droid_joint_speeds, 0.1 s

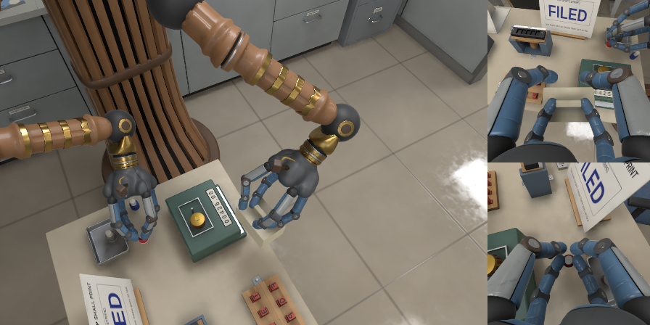R joints 48 87 -130 132 17 -89 -99, 616 -267 102, 67 -28 -69, -72 -46 -51, 19, tips 0 -19 177, 17 0 176, 2 20 178, -20 -2 178. L joints -37 98 120 82 -67 -95 0, 780 -12 215, 2 -74 -67, -69 -50 53, 61, tips 0 39 179, 40 0 179, 3 -41 179, -41 3 179. Torso joints 375. Camera 1051 -263 995, -44 33 -84, 57 82 3

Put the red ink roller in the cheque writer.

[-0.01, 0.01, 0.01, 0.00, 0.02, -0.01, 0.00, 0.92, 0.000, 0.000, 0.000, 0.000, 0.000, 0.000, 0.000, 0.000, 0.000, 0.000, 0.000, 0.000, 0.00, 0.00, 0.00, 0.00, 0.00, 0.00, 0.00, 0.77, 0.000, 0.000, 0.000, 0.000, 0.000, 0.000, 0.000, 0.000, 0.000, 0.000, 0.000, 0.000, 0.000]
